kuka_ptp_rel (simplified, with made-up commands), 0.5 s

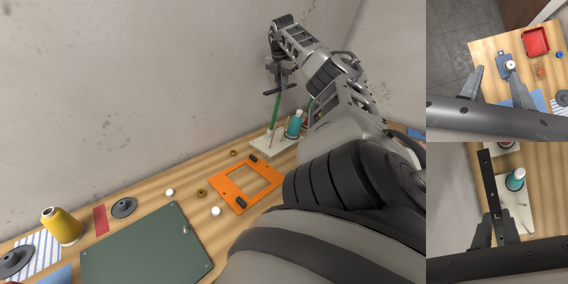R joints 121 81 -98 44 -123 101 62, 288 -770 1035, -10 -34 -94, -96 28 0, 17. L joints 128 78 -112 134 -102 100 96, 367 356 1002, 33 33 -88, 71 -71 0, 42. Torso joints 353. Base. Head -52 36. Camera 94 -69 1242, 50 -64 -59, -79 -62 0

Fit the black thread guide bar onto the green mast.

R: PTP_REL {A1 -2.61, A2 1.75, A3 -0.55, A4 2.24, A5 1.94, A6 -2.15, A7 1.93}
R: GRIP(0.1)
L: PTP_REL {A1 -0.05, A2 -0.20, A3 -0.02, A4 -0.09, A5 0.03, A6 -0.03, A7 0.09}
